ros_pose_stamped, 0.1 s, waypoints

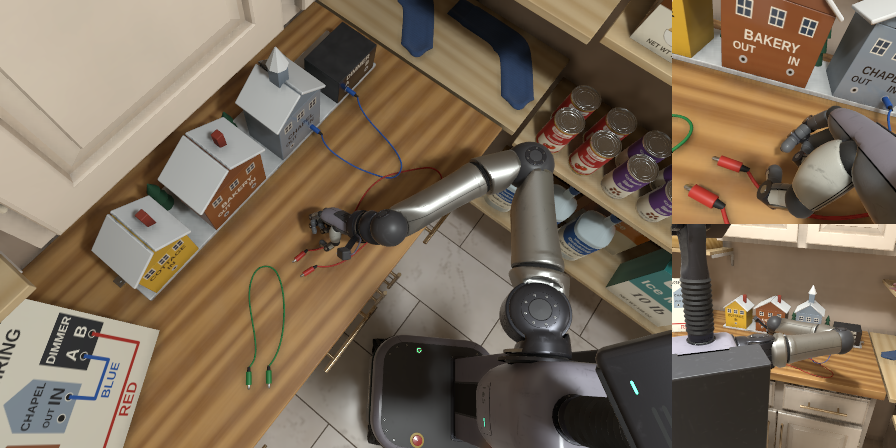R 457 -312 55, 39 34 -86, 60 -80 -5, 9, tips 15 24 90, 14 55 92, 5 36 62, -8 34 56. Base. Camera 435 -30 989, -2 -32 -95, -100 -8 5
pose: {position: {x: 0.4568, y: -0.3122, z: 0.0551}, orientation: {x: -0.916, y: -0.300, z: -0.245, w: 0.107}}
gripper: {position: 0.0090}
thumb: {thumb_x: 0.0147, thumb_y: 0.0238, thumb_z: 0.0905}
index: {index_x: 0.0144, index_y: 0.0549, index_z: 0.0920}
middle: {middle_x: 0.0048, middle_y: 0.0360, middle_z: 0.0620}
ring: {ring_x: -0.0082, ring_y: 0.0339, ring_z: 0.0555}
base: {forward: 0.0000, left: 0.0000, turn_left: 0.000}

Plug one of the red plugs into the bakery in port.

pose: {position: {x: 0.4578, y: -0.3081, z: 0.0540}, orientation: {x: -0.913, y: -0.306, z: -0.246, w: 0.109}}
thumb: {thumb_x: 0.0147, thumb_y: 0.0232, thumb_z: 0.0906}
index: {index_x: 0.0144, index_y: 0.0545, index_z: 0.0919}
middle: {middle_x: 0.0048, middle_y: 0.0361, middle_z: 0.0623}
ring: {ring_x: -0.0082, ring_y: 0.0340, ring_z: 0.0547}
base: {forward: 0.0001, left: 0.0000, turn_left: 0.001}
